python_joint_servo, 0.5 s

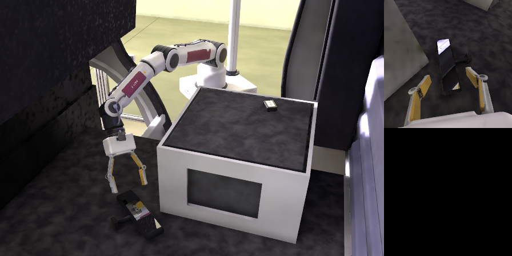R joints 60 69 41 -138 -53 -91, 547 -627 82, 64 -4 -77, 11 -98 14, 102. Camera 1581 -912 994, -75 39 -54, 46 89 0
arm.servo_j([1.053, 1.211, 0.723, -2.413, -0.931, -1.583])
arm.gripper.move(0.102)

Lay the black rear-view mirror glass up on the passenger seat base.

arm.servo_j([1.016, 1.389, 0.459, -2.458, -0.978, -1.489])
